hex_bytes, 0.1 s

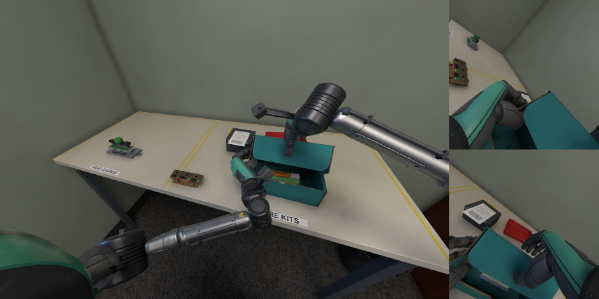R 182 284 372, 5 99 15, 32 -16 93, 52, tips 15 13 124, 21 80 126, 5 80 125, -12 80 122, -27 81 109. L 78 336 407, 50 9 86, 86 9 -51, 0, tips 13 -39 124, 20 -53 126, 5 -52 124, -12 -57 120, -28 -50 109. Base. Head 19 30. Camera 1288, -3 62 79, 100 5 0

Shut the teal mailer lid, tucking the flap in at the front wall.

8008258378697EE7FEA65800800800800800800800800800800800800800800800800800800800800800FFF8008008008087F38028007E77FF8007F38008007F3800800800800800800
